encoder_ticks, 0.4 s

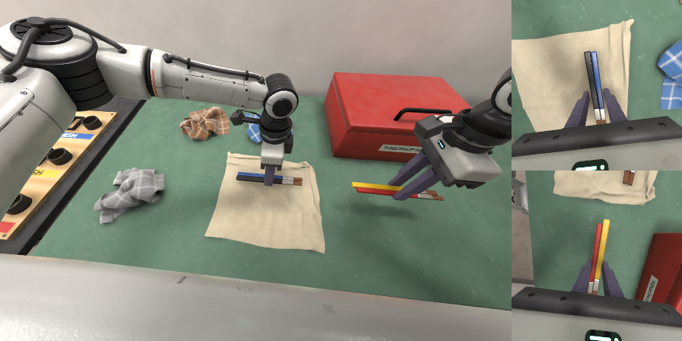R joints 75 69 -69 119 88 -98 140, 389 -311 892, 0 0 -100, 100 -1 0, 25. L joints 95 10 -106 88 96 -75 -14, 444 -2 822, 0 0 -100, 100 -1 0, 36. Torso joints 308. Base. Head 6 54. Camera 143 7 1267, 58 6 -81, 10 -99 0
2903,2829,1261,3400,3055,929,3640,25,3134,2158,840,3050,3139,1192,1893,36,308,0,0,2048,2114,2667

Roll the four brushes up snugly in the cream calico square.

2903,2820,1260,3400,3054,927,3648,19,3165,2181,871,3067,3165,1159,1879,36,308,0,0,2048,2114,2667
